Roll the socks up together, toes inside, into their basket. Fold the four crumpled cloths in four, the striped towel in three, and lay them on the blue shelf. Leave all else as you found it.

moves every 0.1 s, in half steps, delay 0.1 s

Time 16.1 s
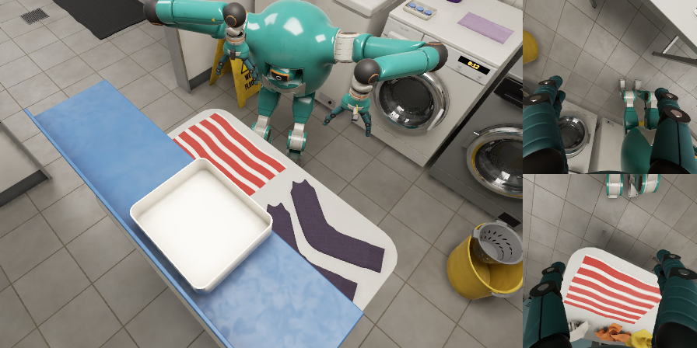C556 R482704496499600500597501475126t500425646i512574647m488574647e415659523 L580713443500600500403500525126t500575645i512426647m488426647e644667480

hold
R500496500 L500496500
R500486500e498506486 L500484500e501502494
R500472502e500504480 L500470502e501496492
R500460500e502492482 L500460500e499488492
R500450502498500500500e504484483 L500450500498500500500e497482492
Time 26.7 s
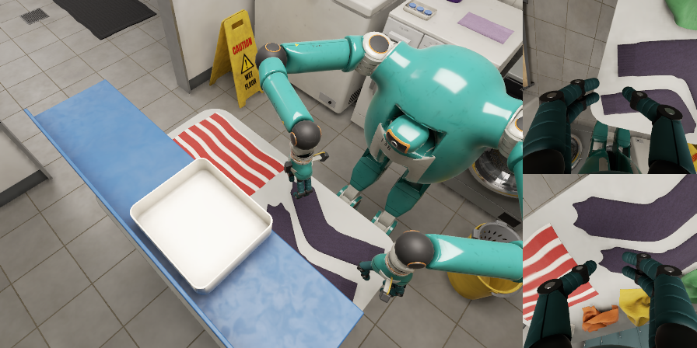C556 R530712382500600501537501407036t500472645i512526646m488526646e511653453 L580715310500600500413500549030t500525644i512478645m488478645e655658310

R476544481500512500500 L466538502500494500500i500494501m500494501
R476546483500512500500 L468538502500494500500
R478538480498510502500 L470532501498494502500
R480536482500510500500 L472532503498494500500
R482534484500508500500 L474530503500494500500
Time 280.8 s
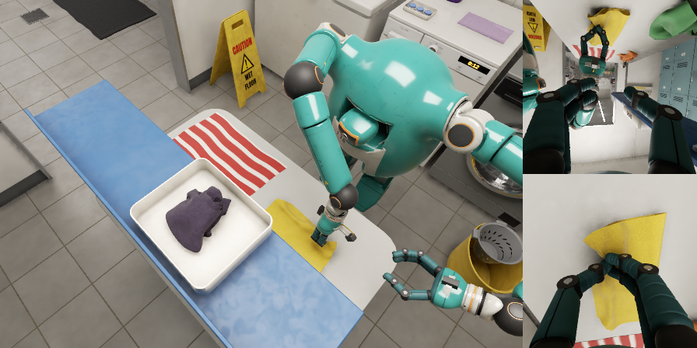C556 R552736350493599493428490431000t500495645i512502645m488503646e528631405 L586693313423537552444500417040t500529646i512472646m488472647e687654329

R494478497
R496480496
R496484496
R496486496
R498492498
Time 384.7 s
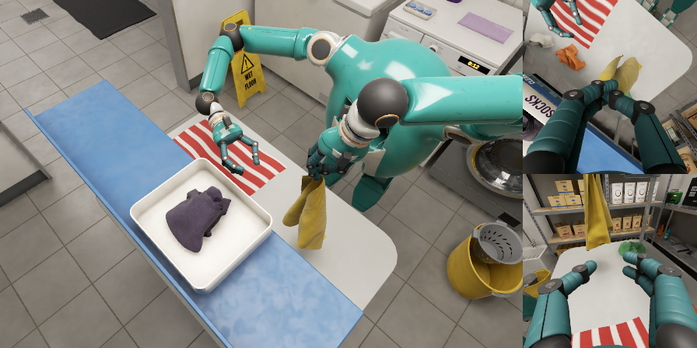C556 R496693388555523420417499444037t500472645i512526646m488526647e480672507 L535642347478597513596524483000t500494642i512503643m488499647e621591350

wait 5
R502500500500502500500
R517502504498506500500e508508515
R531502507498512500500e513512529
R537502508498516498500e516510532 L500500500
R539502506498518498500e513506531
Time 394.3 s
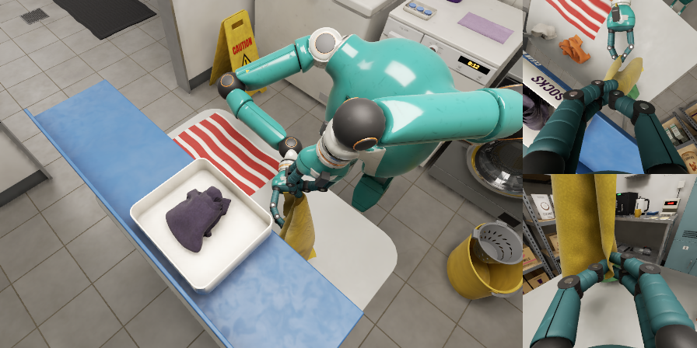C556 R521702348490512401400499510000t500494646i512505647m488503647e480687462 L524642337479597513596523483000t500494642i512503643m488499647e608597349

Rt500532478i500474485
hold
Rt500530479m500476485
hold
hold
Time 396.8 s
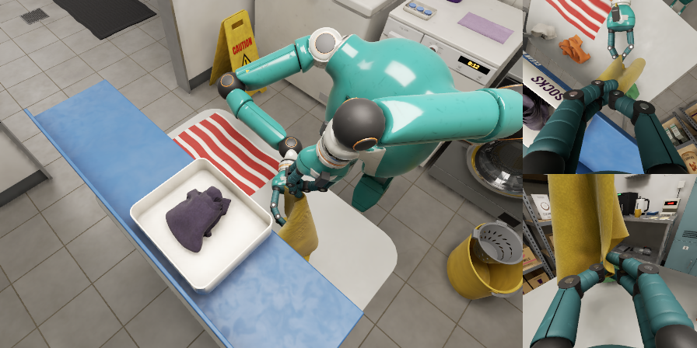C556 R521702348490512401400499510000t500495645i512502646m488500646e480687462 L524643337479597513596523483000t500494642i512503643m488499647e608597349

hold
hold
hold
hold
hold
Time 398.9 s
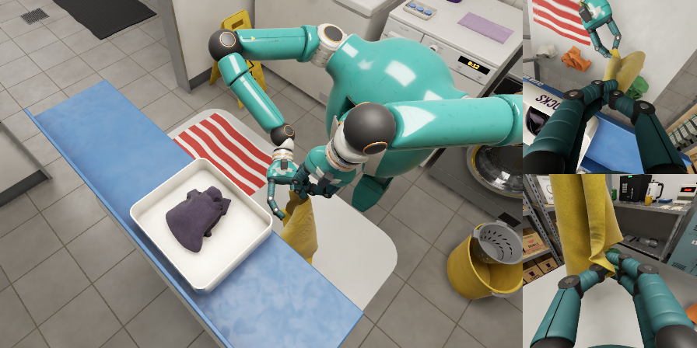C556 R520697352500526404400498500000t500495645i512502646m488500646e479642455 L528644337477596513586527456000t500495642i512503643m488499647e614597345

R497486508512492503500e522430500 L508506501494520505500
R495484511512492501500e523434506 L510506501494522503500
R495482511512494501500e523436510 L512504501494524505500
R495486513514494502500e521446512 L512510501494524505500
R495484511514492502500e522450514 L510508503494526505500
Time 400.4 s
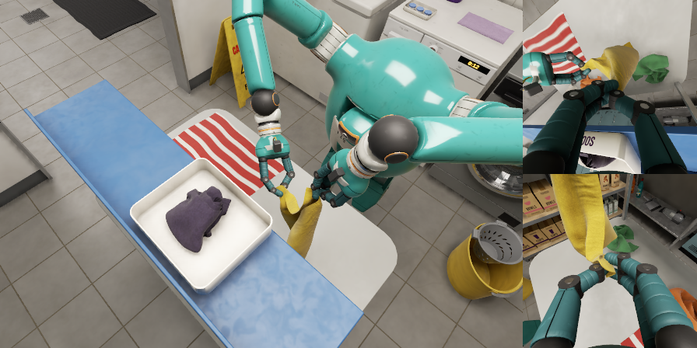C556 R517685362518560422403498475000t500495645i512500646m488500646e495603465 L537652339472595513530522407000t500495642i512504643m488498647e628601337

R498480514513488509500 L513510507491528507500
R498480514511488509500 L513512505491528507500
R500480516511488509500e506492515 L513512507490528505500
R500482516511488511500e502496516 L513512509492526505500
R500482514511488511500 L513512509493526507500
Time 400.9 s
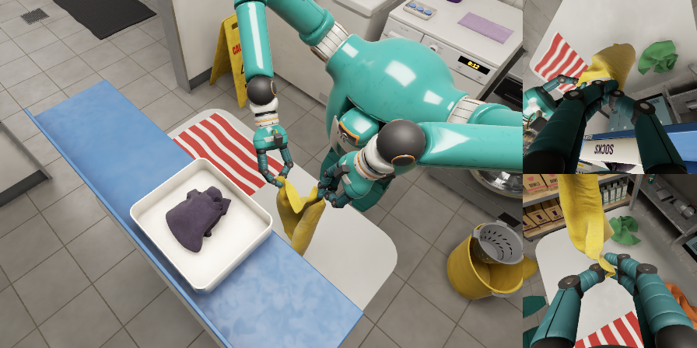C556 R516680367521571432407494465000t500495645i512500646m488500646e498599469 L541655340470594513504515401000t500495642i512504643m488498647e633603334

R502482514511488509500 L513512507491526507500
R502484514511488509500e497500510 L513512507490526505500e518504498
R502484514509488509500e495502511 L513514509492524505500e516502500
R500484516509488509500e497502510 L511512509492524505500e515506494
R502484514509490507500e499500508 L511512507492522505500e515510492
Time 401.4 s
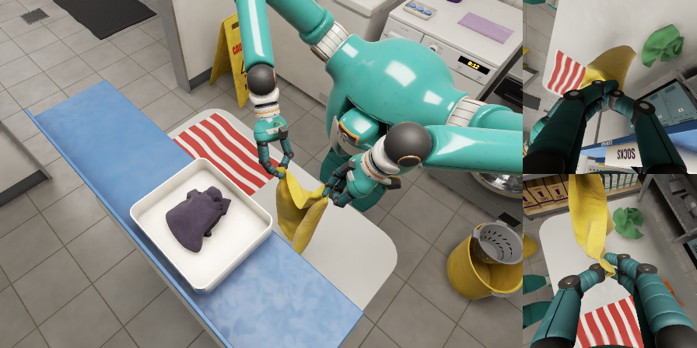C556 R516676371521579442412490454000t500496645i512500646m488500646e498598472 L544658343468594513479507402000t500495642i512504643m488499647e637605332

R501486512509490507500e498500504 L513512507492522505500e515510494
R503488512509490507500e498502504 L511512507494520505500
R504486514509490507500e498502504 L509508507494520505500
R501488512509492507500e498502502 L509510507494520505500
R501486512507492507500e498502502 L509508507494518505500
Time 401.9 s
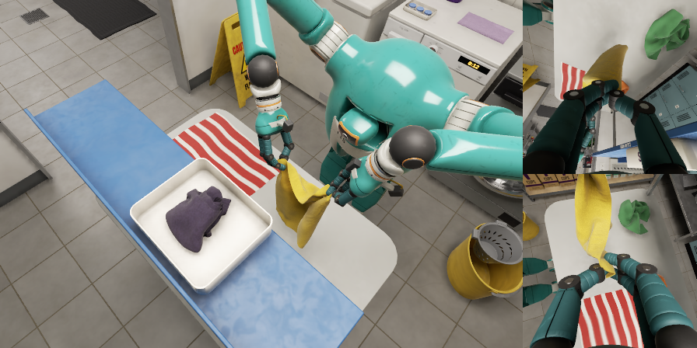C556 R516672375521585451418488445000t500496645i512500646m488500646e498599474 L547662345466593514460499408000t500495642i512504643m488499647e641607331

R503490512507492507500e498502500 L511510507494516505500
R503490510507492505500e496504500 L509508507494516505500
R503490510507492505500e496504498 L509510507494516503500
R501492510507494505500e496504500 L507510505494516503500
R501488510507494505500e498502500 L507506505494516505500
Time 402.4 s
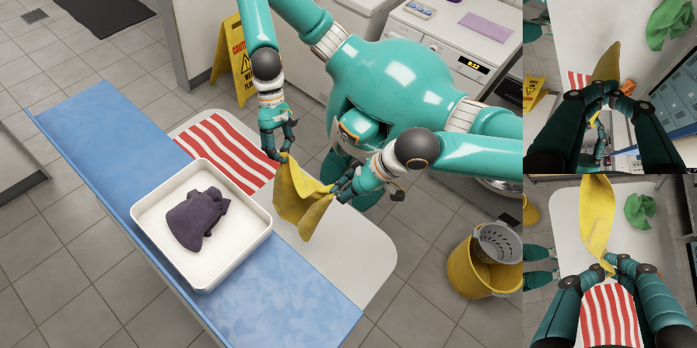C556 R517669378519589458423487438000t500496645i512500646m488500646e497600474 L549664347465592514446493416000t500495642i512504643m488499647e644609329

R503492510507494505500e498504496 L509510505496514502500
R503490508505494506500e498502500 L509508507496514502500
R503492508504494504500e496504500 L507508507496514502500
R501494506504496504500 L502504504
R500498502502498502500
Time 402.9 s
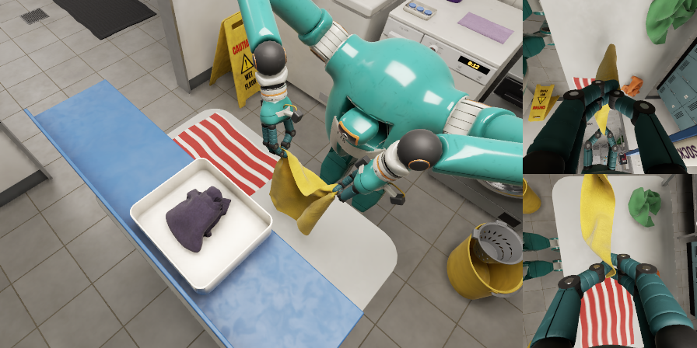C556 R517667381517591463427487433000t500496645i512500646m488500646e496600475 L551666348464592515436487425000t500495642i512504643m488499647e646611329

R500500500
hold
hold
hold
hold
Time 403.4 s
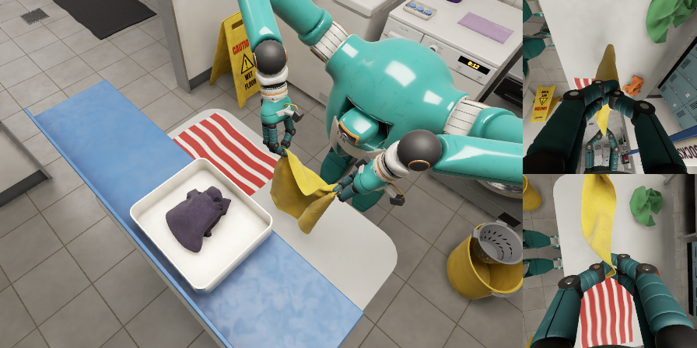C556 R517667381517592464427487432000t500496645i512500646m488500646e496600474 L551666348464592516435487425000t500495642i512504643m488499647e646611329

hold
hold
hold
hold
hold
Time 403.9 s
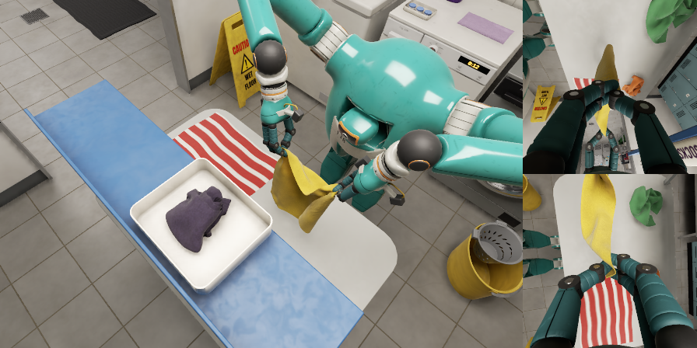C556 R517667381517592464427487432000t500496645i512500646m488500646e496600474 L551666348464592516435487425000t500495642i512504643m488499647e646611329

hold
hold
hold
hold
hold
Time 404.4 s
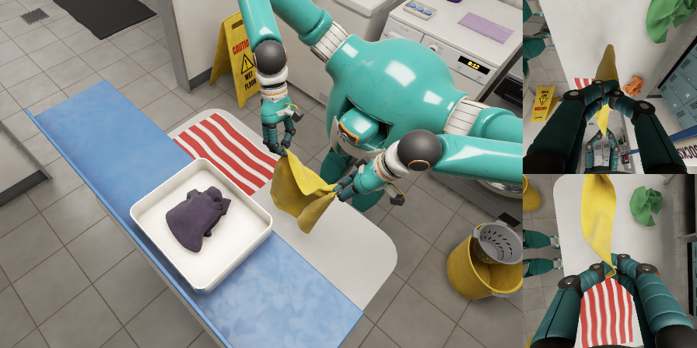C556 R517667381517592464427487432000t500496645i512500646m488500646e496600474 L551666348464592516435487425000t500495642i512504643m488499647e646611329

hold
hold
hold
hold
hold
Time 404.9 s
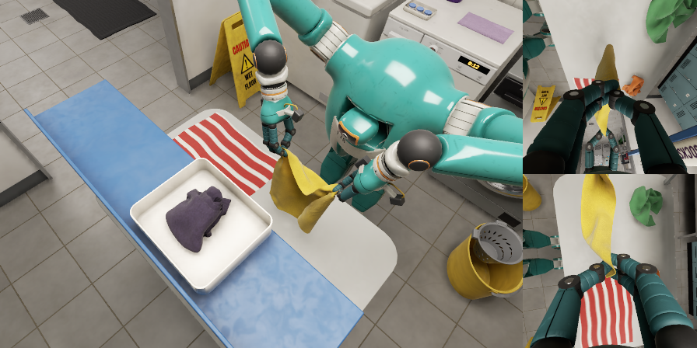C556 R517667381517592464427487432000t500496645i512500646m488500646e496600474 L551666348464592516435487425000t500495642i512504643m488499647e646611329

hold
hold
hold
hold
hold
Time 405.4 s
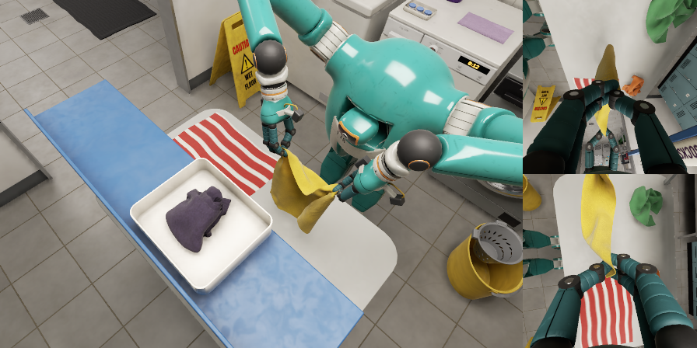C556 R517667381517592464427487432000t500496645i512500646m488500646e496600474 L551666348464592516435487425000t500495642i512504643m488499647e646611329

hold
hold
R497494494 L496508496503498506500
R495486490502500504500e499502488 L489516495507496511500
R495482489e498504486 L485520494511494513500
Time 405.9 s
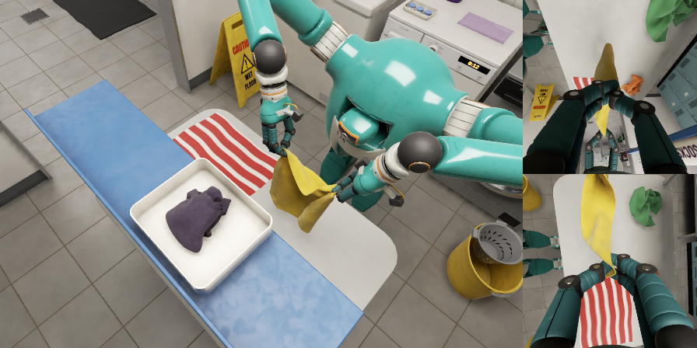C556 R517666380517592464427487432000t500496645i512500646m488500646e496600474 L551667348461591516436486424000t500495642i512504643m488499647e647611328

R494482487502500504500e500502484 L483520494511494513500
R493484487503500506500e504498481 L483522494512492515500
R492478485503500506500 L481522494514492517500
R492478483503500506500 L479528496516490518500
R492478481505500506500 L475528495516490520500
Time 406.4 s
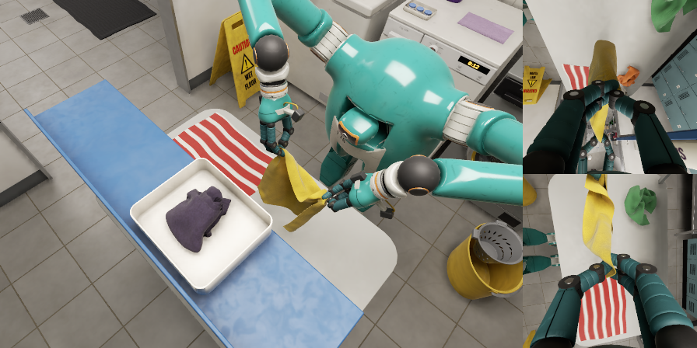C556 R515660377512594467428485432000t500496645i512500646m488500646e497600470 L546673347448582524444488418000t500495642i512504643m488499647e649617325

R490476479505502506500 L473530495516490520500
R490476479503502508500 L472532497519488522500
R489474477503500508500 L470532499521488524500
R489476477505500508500 L468532500521488524500
R489478475505500508500 L466534500519494526500
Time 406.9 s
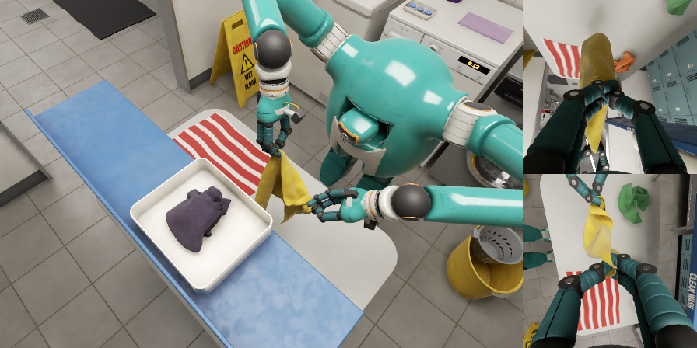C556 R512654371506595470428483432000t500496645i512500646m488500646e500598463 L537681346430565530455493411000t500495642i512504643m488499647e650625322

R489476475505500508500 L466534502517498528500
R489478477507500507500 L466532502517498528500
R490480479507500507500 L466528504515500529500
R490482479507500505500 L468528505515500527500
R492482479505500506500e523494469 L468526505515498525500m500525484
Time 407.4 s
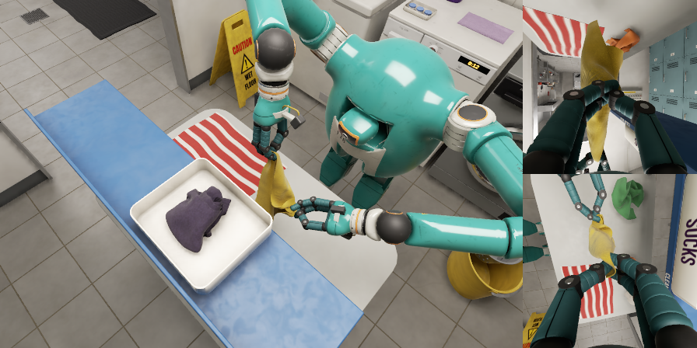C556 R508648365500597476429483431000t500496645i512500646m488500646e504597454 L528689347416541537458496409000t500495642i512504643m488498647e648643316

R492484481505500506500 L470524505513498523500
R492486483505500506500 L473522507513500523500
R492488485505500506500 L475520507510500521500
R494490487 L477518507510500517500
R494490487502500504500 L477516507510500515500
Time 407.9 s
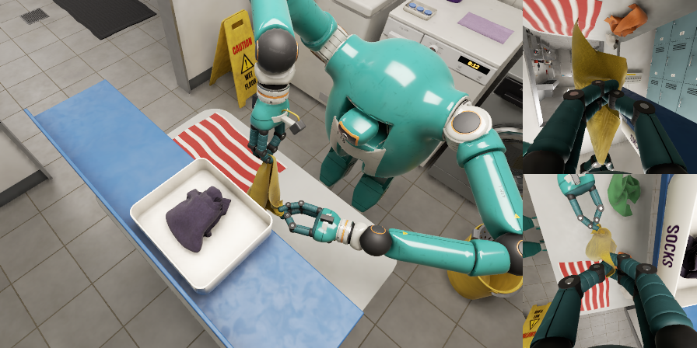C556 R506644360496598480430483430000t500496645i512500646m488500646e509597446 L520694349410519539460498409000t500495642i512504643m488498648e646671315

R495492489504500504500 L481516506510498515500
L490510503
R500498498500500502500
hold
hold
